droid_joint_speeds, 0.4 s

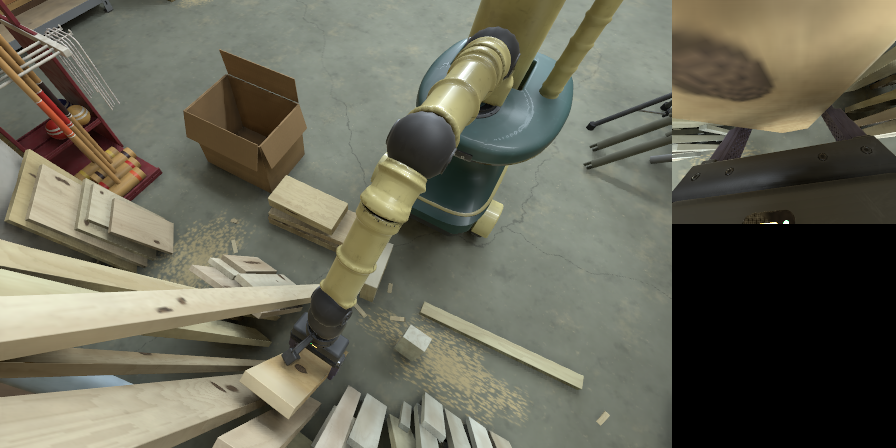R joints 0 74 -5 70 12 17 -10, 737 -26 295, 34 -2 -94, -1 -100 2, 94. Torso joints 247. Camera 812 80 1112, -43 -26 -87, -53 85 0

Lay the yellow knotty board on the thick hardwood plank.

[0.08, -0.56, 0.19, 0.74, -0.03, -0.02, -0.13, 0.24, 0.000]
